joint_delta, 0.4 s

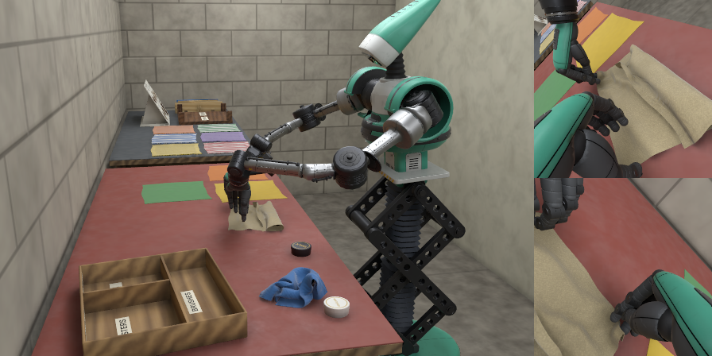R joints 62 43 -76 96 40 -55 46, 557 -123 33, 0 0 -100, 97 26 1, 0, tips 13 61 119, 22 50 125, 4 41 121, -13 47 122, -27 49 110. L joints 61 22 -53 61 87 -79 -73, 553 77 52, 1 0 -100, 14 99 0, 52, tips 15 -14 124, 21 -80 126, 4 -80 126, -13 -81 122, -28 -82 109. Torso joints 277. Base. Camera 742 1686 641, -16 -95 -28, -99 16 0

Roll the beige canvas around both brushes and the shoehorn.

R500500500500501500500500t508528479i495473486m501493496r500500500l500500500 L504495500489504491483501t500501500i500500500m500500500r500500500l500500500 B500500500
